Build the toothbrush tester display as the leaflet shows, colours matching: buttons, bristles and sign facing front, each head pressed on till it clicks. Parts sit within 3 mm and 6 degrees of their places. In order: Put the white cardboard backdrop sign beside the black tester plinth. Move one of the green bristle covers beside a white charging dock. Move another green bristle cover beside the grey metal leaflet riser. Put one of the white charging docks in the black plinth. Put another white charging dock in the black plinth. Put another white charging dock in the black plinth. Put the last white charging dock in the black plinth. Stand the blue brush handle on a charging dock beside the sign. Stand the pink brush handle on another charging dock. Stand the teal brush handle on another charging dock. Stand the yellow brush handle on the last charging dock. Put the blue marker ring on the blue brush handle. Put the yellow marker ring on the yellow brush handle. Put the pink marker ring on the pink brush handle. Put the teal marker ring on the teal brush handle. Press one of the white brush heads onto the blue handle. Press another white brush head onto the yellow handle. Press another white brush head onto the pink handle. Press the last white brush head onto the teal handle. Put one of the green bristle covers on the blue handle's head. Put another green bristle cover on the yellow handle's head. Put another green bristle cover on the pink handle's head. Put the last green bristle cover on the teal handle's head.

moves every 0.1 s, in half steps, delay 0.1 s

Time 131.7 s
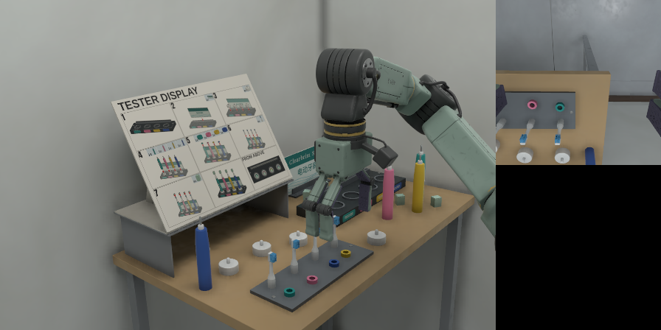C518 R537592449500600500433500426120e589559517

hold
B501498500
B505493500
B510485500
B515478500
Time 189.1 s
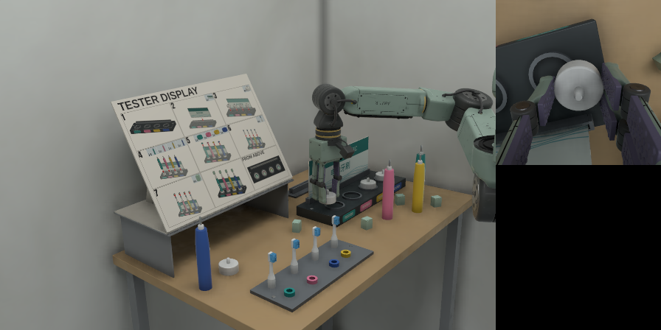C518 R549628577499600499416499446041e637579583

R572496575
R567500569
R551508554
R532518534
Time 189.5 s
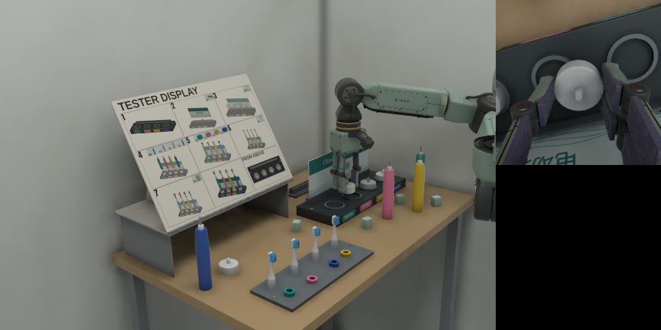C518 R564627592499600499416499446041e651582580

R517518519
R506510506
hold
hold
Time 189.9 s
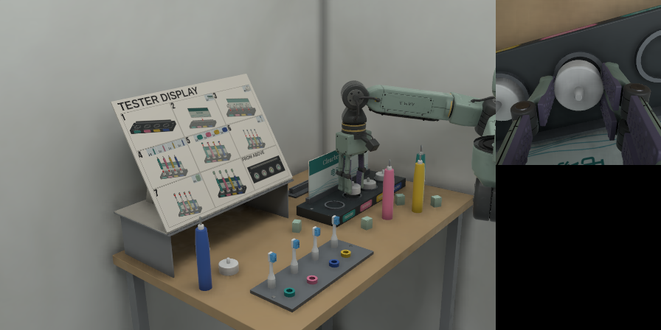C518 R567630595500600500416500446041e655584579

hold
R498506500
R498514500
R498520500
R500516500
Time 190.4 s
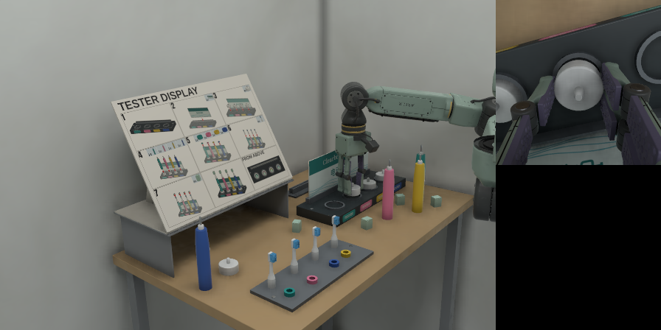C518 R567631595500600500416500446041e654585579

R500510500
hold
hold
R500502500500500500519
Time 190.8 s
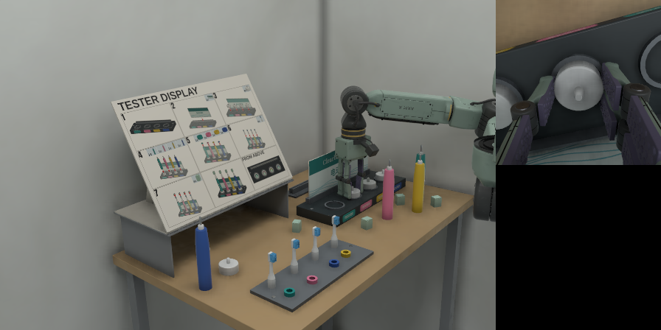C518 R567633595500600500416500446041e655586580

hold
hold
hold
hold
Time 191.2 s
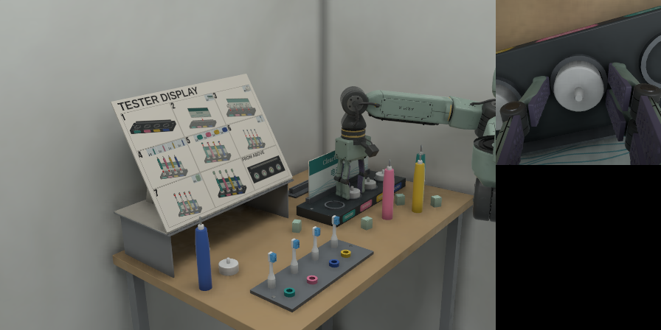C518 R567634595500600500416500446057e655586580

hold
R500488500
R500468500
R487452487500498500500
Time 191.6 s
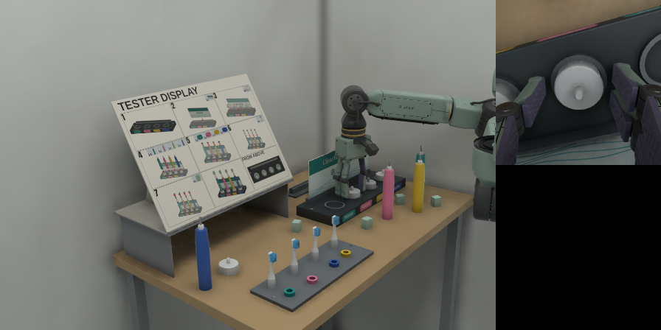C518 R567632595500600500416500446060e655586579

R466450466500496500500e468462502
R445462441500494500500
R428484425500494500500
R422500418500492500500
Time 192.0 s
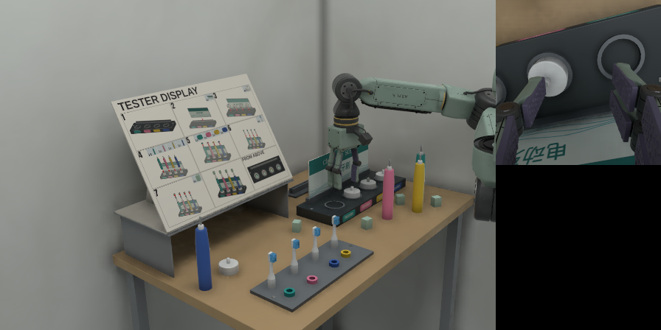C518 R559624587500600500418500443060e649579580

R420504414500492500500
R420504412500492500500
R420504416500494500500
R418504414500492500500
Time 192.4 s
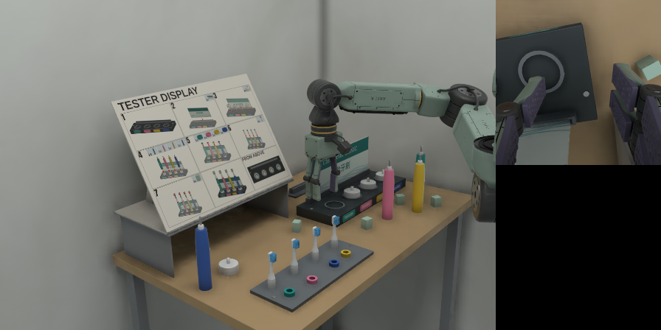C518 R542624569500600500421500439060e633576582

R420504416500492500500
R422504416498492502500
R420504416498492502500
R420502416500492502500
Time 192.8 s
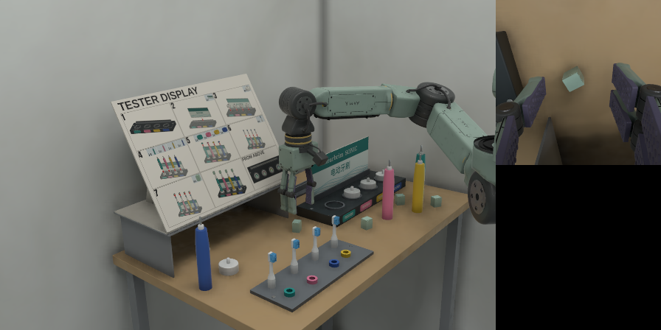C518 R525625552500600500424500435060e612574581

R420504414500494502500
R420504414500494502500
R420504414500492502500
R420504414500492500500
